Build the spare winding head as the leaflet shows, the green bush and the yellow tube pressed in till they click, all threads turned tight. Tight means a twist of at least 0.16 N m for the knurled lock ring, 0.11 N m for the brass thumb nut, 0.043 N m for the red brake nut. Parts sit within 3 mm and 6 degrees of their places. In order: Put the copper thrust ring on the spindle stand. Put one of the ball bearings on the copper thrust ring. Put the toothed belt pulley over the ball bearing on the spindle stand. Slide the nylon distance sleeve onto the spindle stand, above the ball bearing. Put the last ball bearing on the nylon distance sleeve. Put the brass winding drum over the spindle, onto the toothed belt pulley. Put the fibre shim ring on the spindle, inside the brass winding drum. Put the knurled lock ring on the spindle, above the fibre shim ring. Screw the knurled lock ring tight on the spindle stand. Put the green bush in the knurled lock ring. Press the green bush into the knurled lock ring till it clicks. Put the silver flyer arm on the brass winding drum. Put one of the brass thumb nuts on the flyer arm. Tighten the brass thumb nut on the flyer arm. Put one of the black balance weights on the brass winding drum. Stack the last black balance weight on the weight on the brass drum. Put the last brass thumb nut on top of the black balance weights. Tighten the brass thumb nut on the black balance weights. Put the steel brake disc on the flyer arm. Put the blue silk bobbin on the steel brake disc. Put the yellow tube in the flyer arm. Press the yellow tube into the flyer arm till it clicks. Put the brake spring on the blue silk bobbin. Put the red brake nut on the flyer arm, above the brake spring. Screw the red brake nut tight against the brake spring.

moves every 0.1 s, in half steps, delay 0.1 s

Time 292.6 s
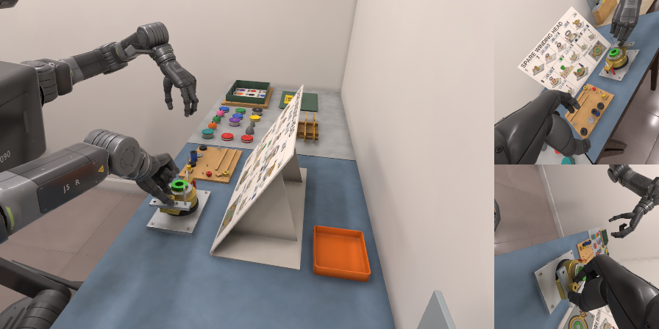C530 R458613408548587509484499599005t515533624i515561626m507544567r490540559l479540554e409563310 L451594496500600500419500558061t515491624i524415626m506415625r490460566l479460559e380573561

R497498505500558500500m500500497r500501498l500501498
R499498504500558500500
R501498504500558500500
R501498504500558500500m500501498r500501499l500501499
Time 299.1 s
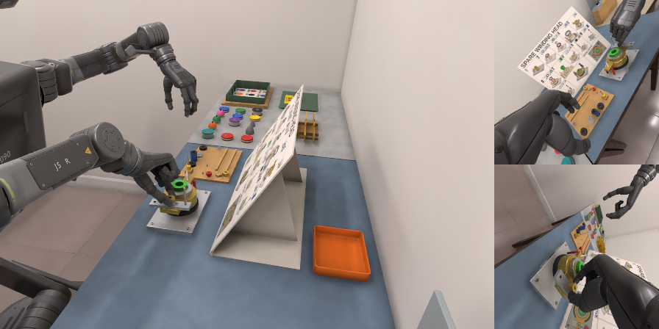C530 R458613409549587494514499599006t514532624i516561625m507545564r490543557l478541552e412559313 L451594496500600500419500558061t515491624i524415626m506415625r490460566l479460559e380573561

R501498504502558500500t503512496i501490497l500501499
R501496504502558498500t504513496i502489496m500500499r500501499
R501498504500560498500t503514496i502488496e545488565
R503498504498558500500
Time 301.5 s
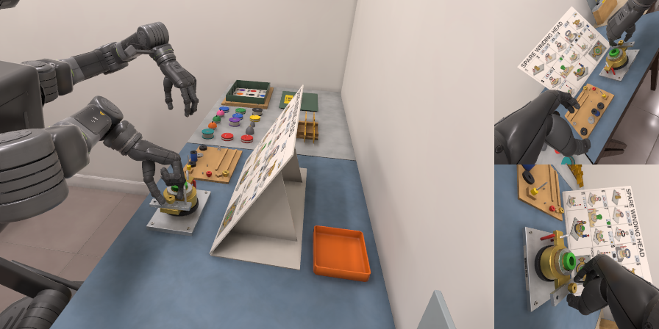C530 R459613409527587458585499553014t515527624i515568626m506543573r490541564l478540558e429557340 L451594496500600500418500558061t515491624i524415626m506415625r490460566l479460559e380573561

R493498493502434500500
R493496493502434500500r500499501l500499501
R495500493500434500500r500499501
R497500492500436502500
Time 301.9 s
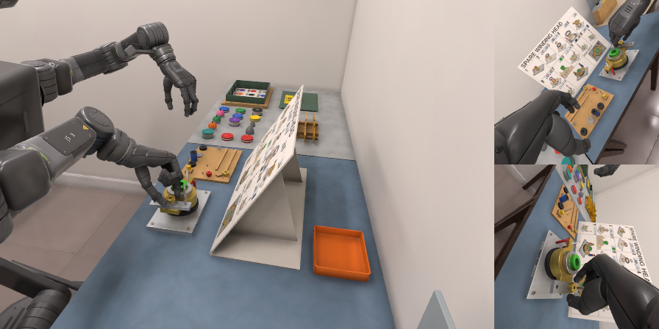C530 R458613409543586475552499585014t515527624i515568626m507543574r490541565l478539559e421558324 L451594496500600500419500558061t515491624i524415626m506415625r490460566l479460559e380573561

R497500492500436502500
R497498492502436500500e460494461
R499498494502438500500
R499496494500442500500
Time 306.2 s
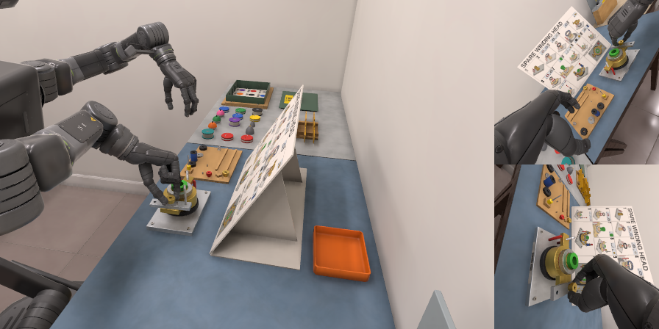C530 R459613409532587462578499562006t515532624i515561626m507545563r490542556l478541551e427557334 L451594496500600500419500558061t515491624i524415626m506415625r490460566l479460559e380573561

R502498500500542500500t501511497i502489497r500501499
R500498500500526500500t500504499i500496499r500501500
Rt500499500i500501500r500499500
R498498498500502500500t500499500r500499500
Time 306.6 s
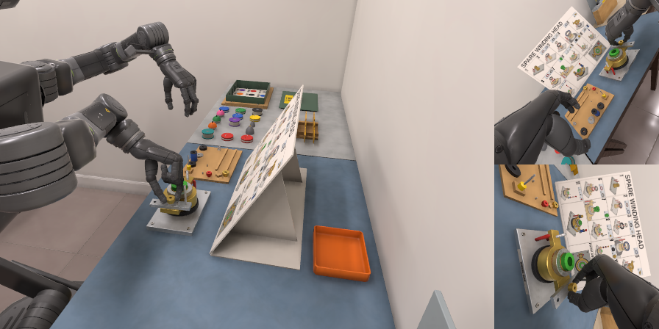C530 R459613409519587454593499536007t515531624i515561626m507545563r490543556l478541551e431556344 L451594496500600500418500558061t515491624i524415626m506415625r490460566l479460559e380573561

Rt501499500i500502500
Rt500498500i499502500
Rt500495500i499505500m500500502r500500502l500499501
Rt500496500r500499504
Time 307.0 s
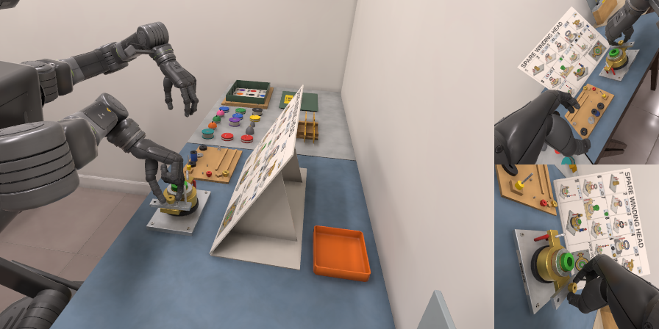C530 R459613409519587454594499535011t515529625i515564626m507545563r490542556l478541551e431556344 L451594496500600500419500558061t515491624i524415626m506415625r490460566l479460559e380573561

Rt500498500i500502500m500499507r500501505l501498505
Rm500499504r500499505l501499504
R497498496500492498500m499499507r500499504
R495498497500478498500m499500505r500498503l500500502
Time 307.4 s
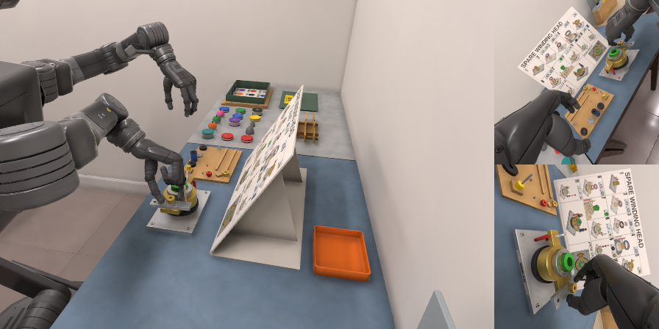C530 R459613409519587454593499536015t515526625i515568626m507544569r490541562l479539555e431556344 L451594496500600500419500558061t515491624i524415626m506415625r490460566l479460559e380573561

R495498495500460500500m500500505r500500502
R495498495500446500500r500500502l500500502e471500434
R495498493500438500500m500500501
R493498493500436500500r500500501l501500502
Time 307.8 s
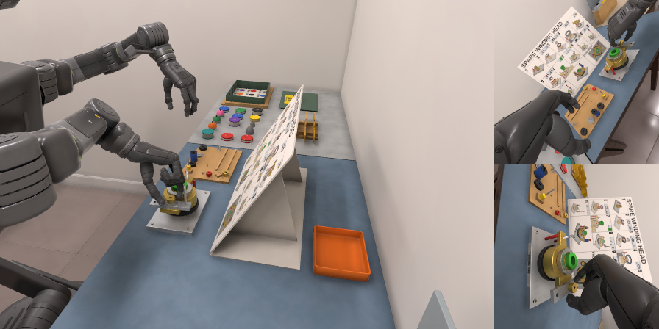C530 R459613409532587462578499562015t515526625i515568626m507543574r490540565l478539558e428556336 L451594496500600500418500558061t515491624i524415626m506415625r490460566l479460559e380573561

R495498493502436500500
R495498495502434500500e450508428
R497498492500434502500
R497498492500434502500
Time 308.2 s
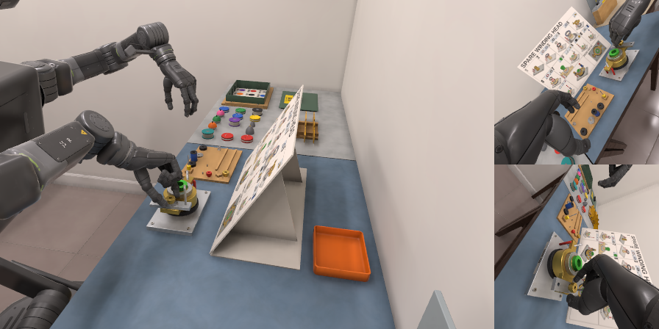C530 R458613409546587480542499591015t515526625i515567626m506543574r490540566l479539559e418558321 L451594496500600500419500558061t515491624i524415626m506415625r490460566l479460559e380573561

R497498492500436502500
R499498492502440500500
R499498494502444500500
R501498494500446498500
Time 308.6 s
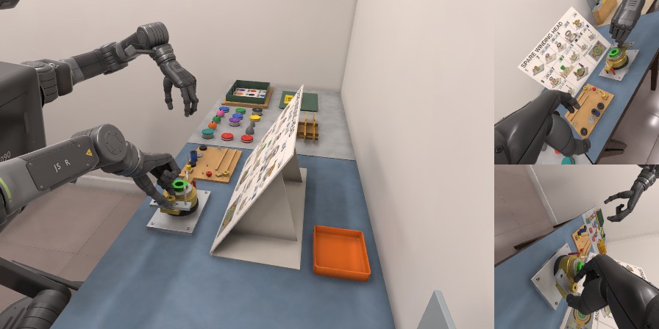C530 R458613408549587501500499600015t515526625i515567626m506543574r490540566l479539559e410558312 L451594496500600500418500558061t515491624i524415626m506415625r490460566l479460559e380573561

R501498496500444498500e501540492
R499498494500440500500
R499500494500436502500
R499496496502434500500
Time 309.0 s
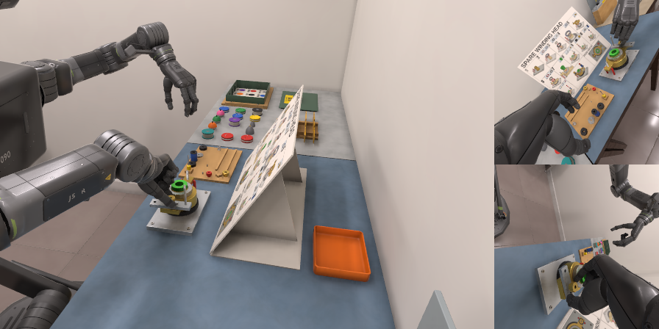C530 R458613408545587521460499592015t515526625i515567626m506543574r490540566l479539559e410564310 L451594496500600500419500558061t515491624i524415626m506415625r490460566l479460559e380573561

R499498496502434500500t500502500i500497500
R499498496500442500500t500504499i500494499
R502498498500454500500t500502500i500498500e528508529
R500496498500472498500t500501500
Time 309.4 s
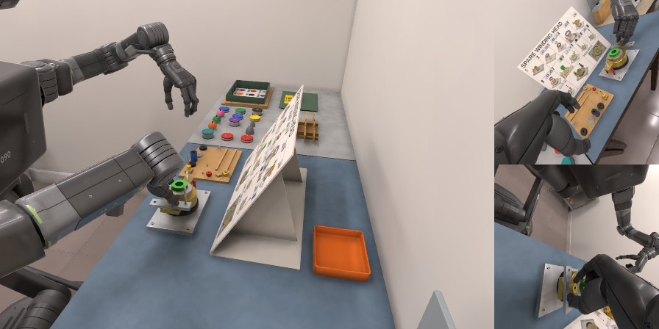C530 R458613408532587538426498567010t515528624i515564626m506543574r490540566l479539559e415572315 L451594496500600500419500558061t515491624i524415626m506415625r490460566l479460559e380573561

R498498498500488498500i500501500
hold
hold
hold
R500498500t500505500i501495500
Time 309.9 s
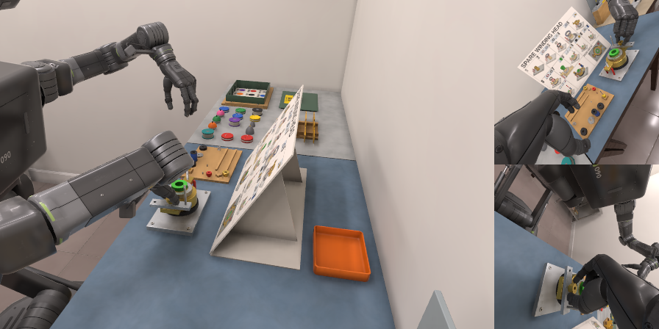C530 R458613408529587541420498560010t515528624i515564626m506543574r490540566l479539559e417572317 L451594496500600500419500558061t515491624i524415626m506415625r490460566l479460559e380573561

R500500500500502500500
Rt500501500i501494500
R498500498500504500500t500504499i500495499
R498498500500518500500t501510497i501491496m500500498r500501498l500500499
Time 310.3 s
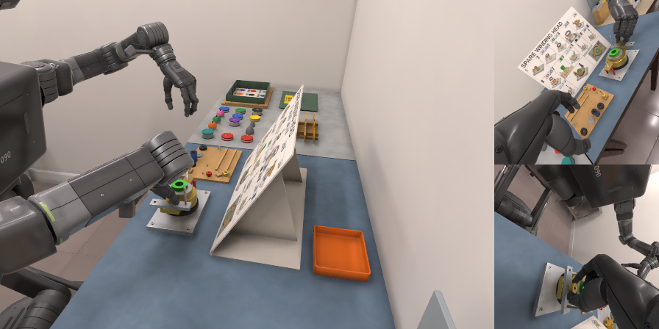C530 R458613408529587541420498561008t515530625i516562626m506543574r490540566l479539559e417572317 L451594496500600500418500558061t515491624i524415626m506415625r490460566l479460559e380573561

R498498500500532500500t501516495i502486494m500500497r500500497l500500497
R496498501500546500500m500500497r500500497
R496498501500554500500m500500497r500500497l501501497e473476475
R496498503500556500500m500500497r500500497
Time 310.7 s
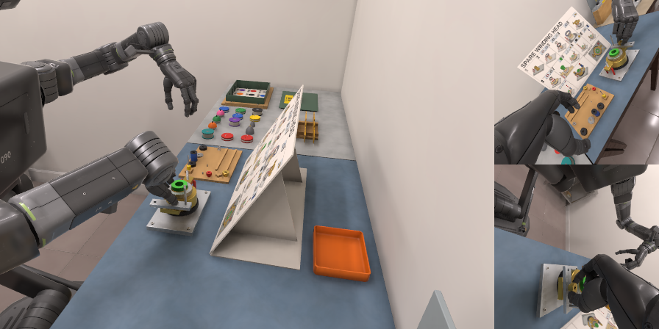C530 R458614408538587532438498579005t514532624i516560625m506543571r490540563l479539556e414571314 L451594496500600500419500558061t515491624i524415626m506415625r490460566l479460559e380573561

R496498503500556498500t503514496m500500497r500500497l501501498
R496498503500558500500i502487496m500500497r500500497l500500498
R496498503502558500500e490452500
R496498503502556500500m500500497r500501497l500500498
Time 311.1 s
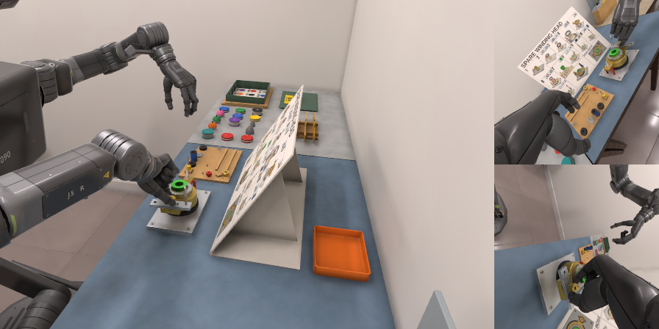C530 R458614408548587514474499597005t514532624i516560625m507544567r490540559l479540553e410564311 L451594496500600500419500558061t515491624i524415626m506415625r490460566l479460559e380573561

R496498503500556500500
R499498504500558500500m500500497l500501498
R499498504500558500500
R499498504500558500500m500501498r499501499l500501499
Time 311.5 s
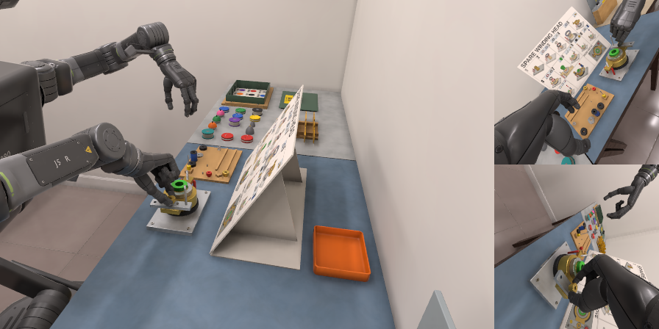C530 R458614409549587494513499599005t514532624i516560625m507544564r490541557l478541551e411557313 L451594496500600500418500558061t515491624i524415626m506415625r490460566l479460559e380573561

R501498504500558500500
R501496504502558500500
R500496502502558498500e541492555
R500498502500558498500
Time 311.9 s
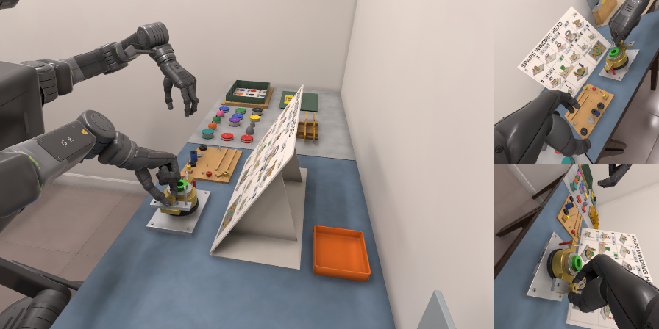C530 R459613409543587476551498586006t514532624i516560625m507545563r490542556l478542551e418557321 L451594496500600500419500558061t515491624i524415626m506415625r490460566l479460559e380573561

R500498502500558500500
R502498502500558500500
R502498502500556500500e533490569
R502498500500552500500t504514496r500501500
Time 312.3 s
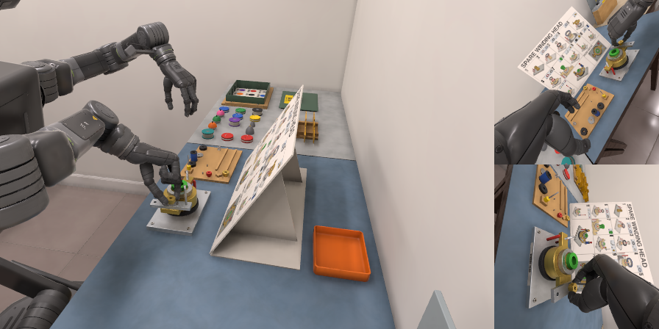C530 R459614409530587461581498558006t514532624i516560625m507545563r490542556l478542551e426556334 L451594496500600500418500558061t515491624i524415626m506415625r490460566l479460559e380573561

R502498500500542500500t503511497i501490497
R500498498498526500500t500504499i500497499
Rt499500500i500501500r500499500
R498498498500502500500t500499500i500501500
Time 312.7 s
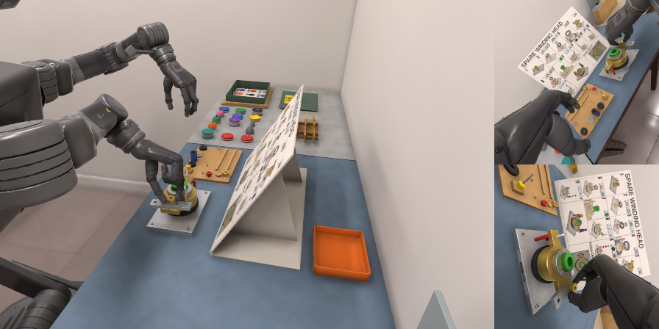C530 R459614409519587454593499536007t515531624i516561625m507545563r490542556l478542551e431555344 L451594496500600500418500558061t515491624i524415626m506415625r490460566l479460559e380573561

Rt500498500i500501500
Rt500497500i500502500
Rt500496500i500504500
Ri500503500m500500501
Rm500499505r500498503l500499501
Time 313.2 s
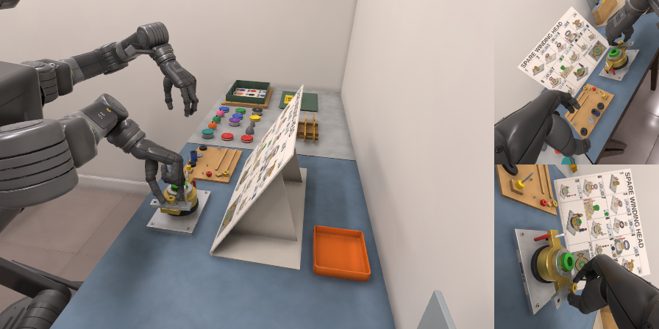C530 R459613409519587454593498536012t514528624i516565625m507545563r490541556l478542551e431555344 L451594496500600500419500558061t515491624i524415626m506415625r490460566l479460559e380573561

Rt501500500i500501500m500500506r500499506l501498505
R497498496500492500500m500499504l500499504
R495498497500478500500m500498504r500500503l501499506
R495498495500460500500m500499504r500500502e481498453
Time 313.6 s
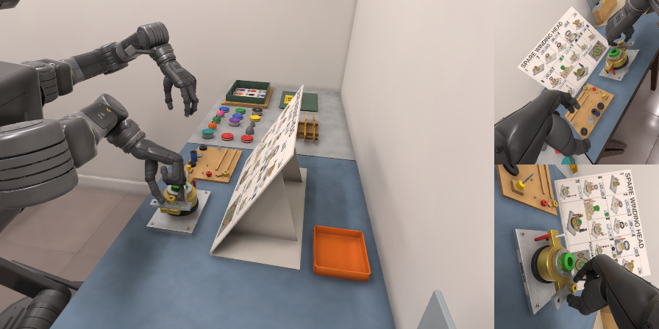C530 R459614409520587454593499537014t515526624i516567625m507544568r490540561l478540555e431555344 L451594496500600500419500558061t515491624i524415626m506415625r490460566l479460559e380573561

R495498495500446500500i499500500m500499503r500500502l501499503
R493496495500438500500m500500502r500500502l500500502
R493496495502436500500m500501502r500500502e457506423
R495498493502434500500r500500502
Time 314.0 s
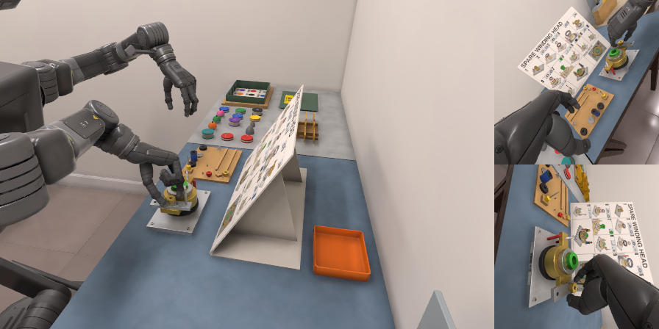C530 R459613409534587463574499567013t515527624i515567626m507542572r490540564l479539559e426556332 L451594496500600500419500558061t515491624i524415626m506415625r490460566l479460559e380573561

R495498493502434500500
R495500493500436500500m499501501
R497500492500436500500
R499498492500438500500e463492464
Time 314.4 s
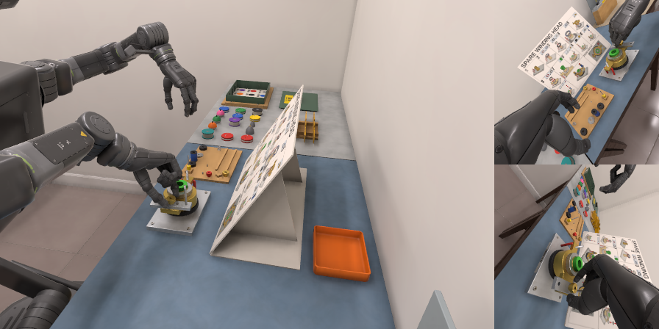C530 R458614409547587483537499593014t515527624i515567626m507543574r490540566l479539560e416558318 L451594496500600500419500558061t515491624i524415626m506415625r490460566l479460559e380573561

R499498492502440500500e469484473
R499496494502444500500e481494485
R499498494500446500500e491522485
R499498496500446500500e502550491
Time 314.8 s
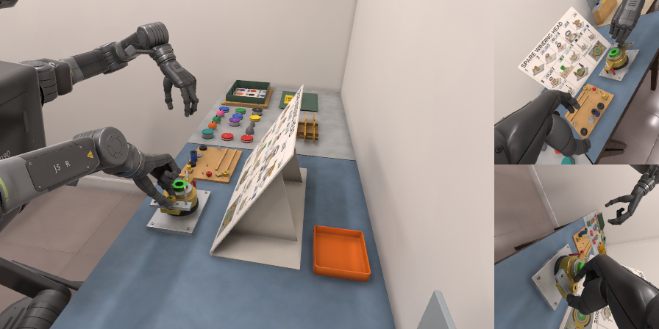C530 R458614408550587503495499600014t515527624i515567626m506544574r490540566l479539560e409556312 L451594496500600500419500558061t515491624i524415626m506415625r490460566l479460559e380573561

R499500494500442500500
R501498494500436500500
R499498494500432500500
R499496496502432500500t500501500i500498500
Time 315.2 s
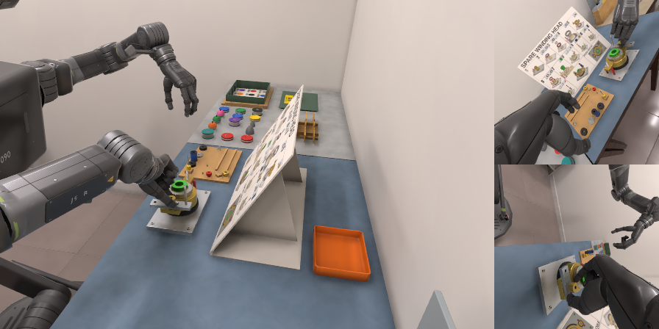C530 R459614408544587522457499590014t515527624i515567626m506544574r490540566l479539560e410566311 L451594496500600500418500558061t515491624i524415626m506415625r490460566l479460559e380573561

R500496498502440500500t500503499i500496499e533518533
R502498498500452500500t500501500i500498500
R500498498500470500500t500503499i500496499
Rt500508498i501492498m500500498r500500498l500500498
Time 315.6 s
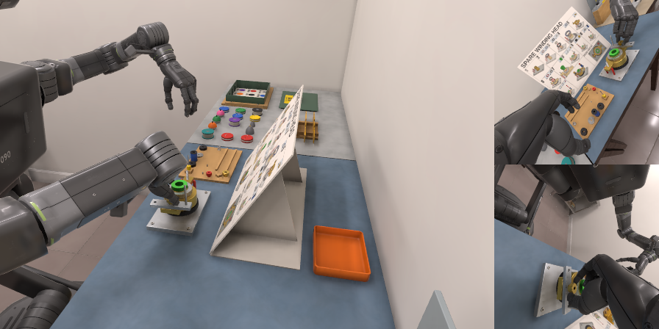C530 R458613408531587539423498564011t515528624i515565625m506544574r490540566l479539560e416571316 L451594496500600500419500558061t515491624i524415626m506415625r490460566l479460559e380573561

Rt500499500i500501500m500500499r500500499l500499500
Rt500498501m500500501r500500501
Rl500500501
Rt500502501i500498501
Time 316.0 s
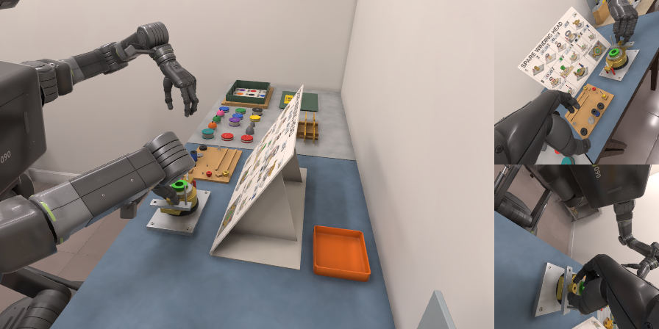C530 R458613408528587541420498560010t515529624i515564625m506544573r490540565l478539559e417571318 L451594496500600500419500558061t515491624i524415626m506415625r490460566l479460559e380573561

Rt500506500i500496500
R498500498t500506500i500495500
R498500500500502498500t500501500i500494500
R496500501500506500500t500503499i500498500
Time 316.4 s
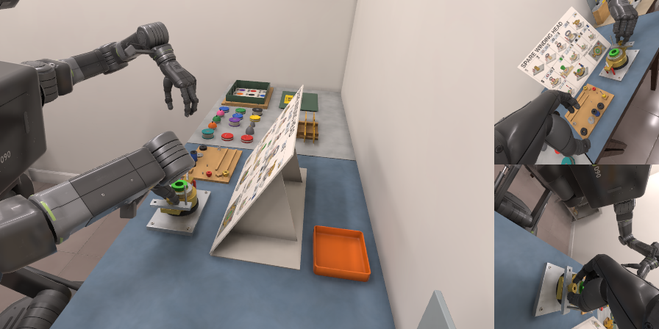C530 R458613408528587541420498560007t515531625i515562626m506544574r490540566l478539560e417571317 L451594496500600500418500558061t515491624i524415626m506415625r490460566l479460559e380573561

R496498501500520500500t501509497i501494497m500500499r500500499l501500499
R496498501500536500500t502516495i502490496m500500497r500500497l501500497
R496498501500548500500t502518494i502487495e473480473
R494498503500554500500t502517495m500500497r500500497l501500497
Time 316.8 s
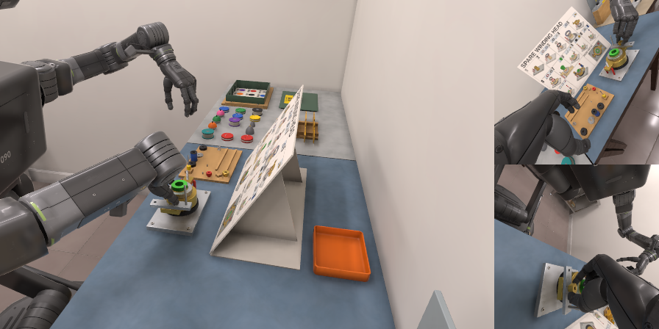C530 R458614408534587536429498570006t514531624i516560625m506544573r490540565l479539558e415571315 L451594496500600500419500558061t515491624i524415626m506415625r490460566l479460559e380573561

R494498503500556498500m500500497r500500497
R496498503500556500500t502515496m500500497r500500497l501500498
R496498503500558500500m500500497r500500497l500500498
R496498503500558500500e492446503
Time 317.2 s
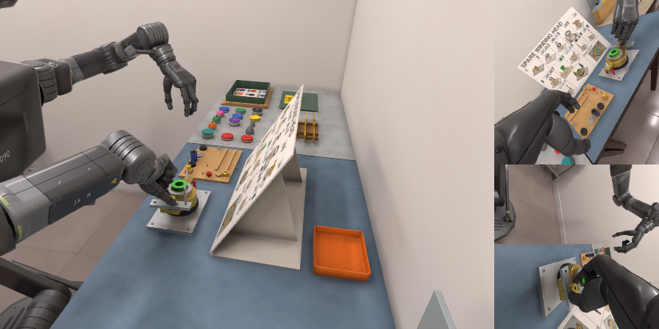C530 R458614408545587520461499592005t514532624i516560625m506544570r490540561l479539555e410565311 L451594496500600500419500558061t515491624i524415626m506415625r490460566l479460559e379573561

R496498503500556500500t503515495m500500497r500501497l500500498e499462506
R497498505500554500500
R499498504502556500500m500500497l500501498
R499498504502558500500
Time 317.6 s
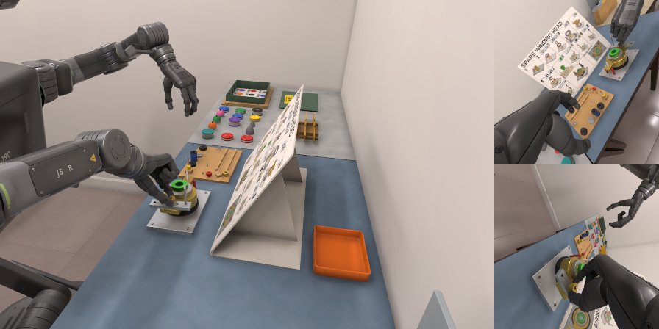C530 R458614409550587501500499600005t514532624i516560625m506544566r490540558l479539553e410557312 L451594496500600500418500558061t515491624i524415626m506415625r490460566l479460559e380573561

R499498504500558500500m500500497r499501499l500501499
R501498504500558500500
R501496504500558500500
R501496504500558500500m500501499r500501499l500501499e544492559
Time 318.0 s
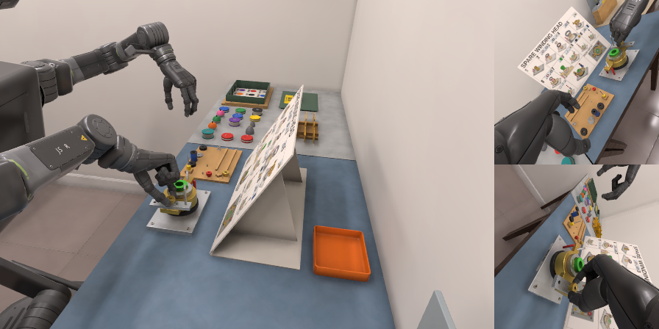C530 R458614409546587482539499592005t515532624i516560625m506544563r490541557l478540552e416558318 L451594496500600500419500558061t515491624i524415626m506415625r490460566l479460559e380573561

R502498502500558498500
R502498502500558498500
R502498502500560500500e538488574
R502498502500558500500
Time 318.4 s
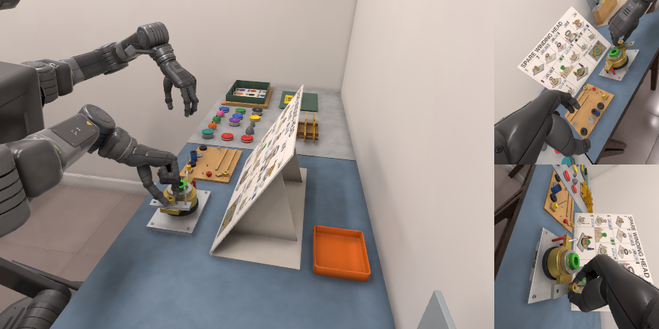C530 R459614409536587465572498570006t515532624i516560625m506545562r490542556l478541551e425557330 L451594496500600500419500558061t515491624i524415626m506415625r490460566l479460559e380573561

R502498502500550500500
R502498500500540500500t501511497i501490497r500501500
R500498498498524500500t500503499i500497499r500501500
R500498498498510500500t500499500i500501500r500499500
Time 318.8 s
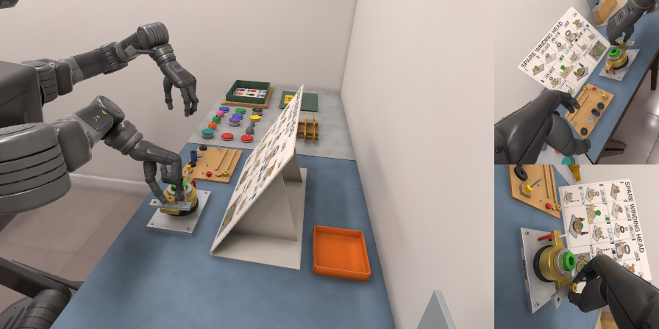C530 R459614409521587455592498540006t515532624i516560625m506545562r490542556l478541551e430555343 L451594496500600500418500558061t515491624i524415626m506415625r490460566l479460559e380573561

Rt500499500i500501500r500499500
R498498498500502500500t501499500i500502500
Rt501498500i500502500
R498498498t500496500i499504500
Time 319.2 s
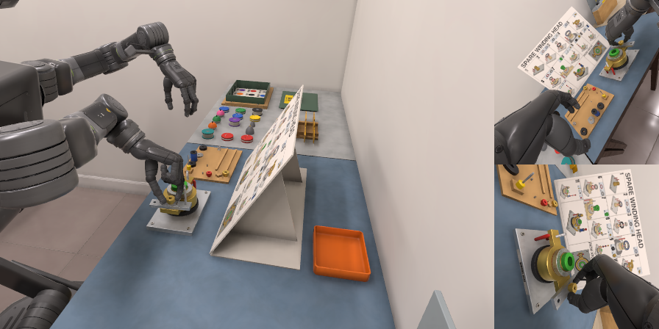C530 R459614409519587454593498536009t515530624i515563625m506545562r490542556l478541551e431555345 L451594496500600500418500558061t515491624i524415626m506415625r490460566l479460559e380573561

Ri500503500m500500501r500500501l500500501
Rm500499505r500500503l501498503
Ri500501500m500497506r500499503l501498505
R497498496500490500500m500499504r500499506l500499503
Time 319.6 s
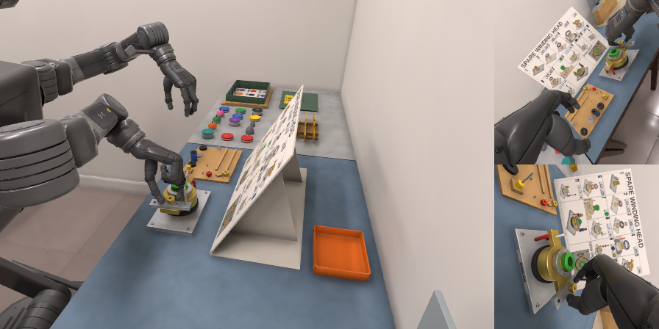C530 R459614409519587454594498535014t515526624i515566625m506545564r490542557l478541552e431555345 L451594496500600500419500558061t515491624i524415626m506415625r490460566l479460559e380573561

R495498497500476500500m500498504r500499505l500500502
R495498497500458500500m500499504r500500504l500500502e481498451
R495498495502444500500r500500502
R495498493502436500500m500500502r500500502l500500502
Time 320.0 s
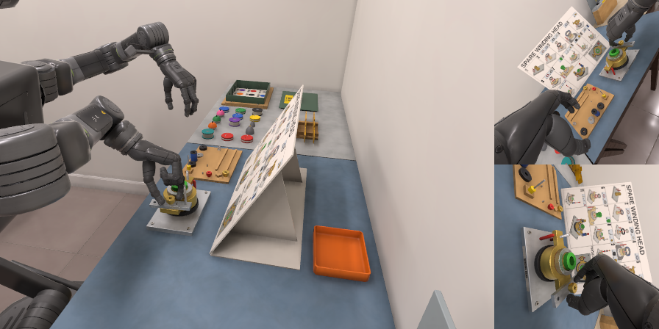C530 R459614409526586457587499550013t515526624i515567625m506542570r490540564l478540556e429555340 L451594496500600500418500558061t515491624i524415626m506415625r490460566l479460559e380573561

R493498493502436500500m500501502e456510419
R495498495500436500500l501500502e454504425
R495498495500434500500r500500501
R495498493500434500500m500501502
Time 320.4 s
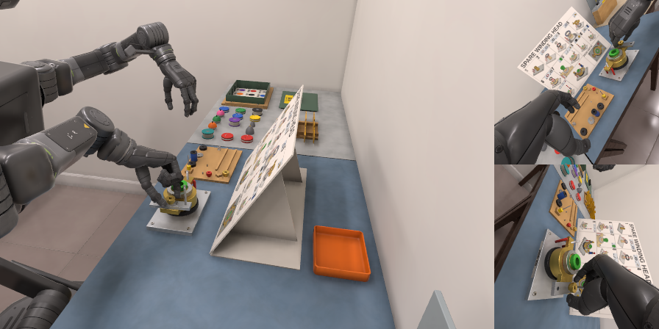C530 R458614409542587473556499583014t515526624i515567625m507542572r490540565l478539558e420557324 L451594496500600500419500558061t515491624i524415626m506415625r490460566l479460559e380573561

R494500491500434502500l500500501
R499498492502438502500
R501498494502442500500
R499498494500444500500
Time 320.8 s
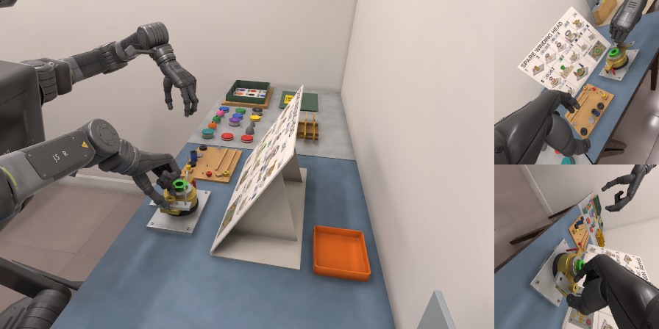C530 R458614408549587494514499599014t515526624i515567625m507543574r490540566l479539559e411557313 L451594496500600500418500558061t515491624i524415626m506415625r490460566l479460559e379573561

R499496494500446500500e492518487
R501498496500446500500e500544488
R501500494500440500500
R499498494500436500500
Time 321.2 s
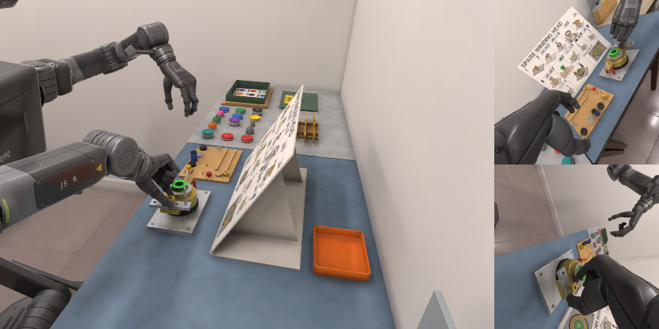C530 R458614408548587513476499597014t515526624i515567625m507543574r490540566l479539560e409561311 L451594496500600500418500558061t515491624i524415626m506415625r490460566l479460559e380573561

R499496494502434500500
R499498496502434500500t500502500i500498500
R500498498502442500500t500504499i500496499
R500498498500454500500t500501500i500499500e528508529
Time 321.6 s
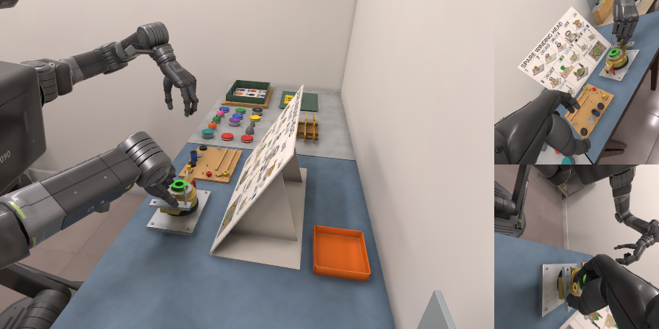C530 R458613408537587533435498576014t515526624i515567625m507543574r490540566l479539560e413570313 L451594496500600500419500558061t515491624i524415626m506415625r490460566l479460559e380573561

R500498498500472498500t500503499i500497499
R500498498500488498500t501508498i501493498m500500498r500500498l500500498
R498498498t500501500i500499500m499500500r500500499l501500500
Rt500504499i500497499m500500499l500500499
